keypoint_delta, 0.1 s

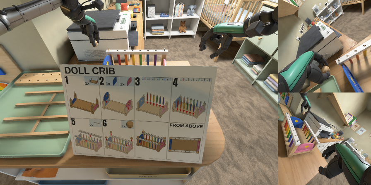R 264 257 475, -17 96 24, -54 -29 79, 34, tips 15 22 124, 24 71 125, 6 71 125, -10 40 66, -21 39 60. L -224 261 609, -1 100 2, -2 2 -100, 20, tips 15 -29 124, 24 -63 125, 6 -66 126, -10 -43 56, -22 -41 51. Base. Head 11 34. Camera 456, -3 71 70, 100 4 0

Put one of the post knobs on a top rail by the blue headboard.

R500501500498498503503500496t500500500i500500500r500499500l500500500 L541497516501499516500499486t500485495i499505498m500510496r500500500l500500500 B500500500
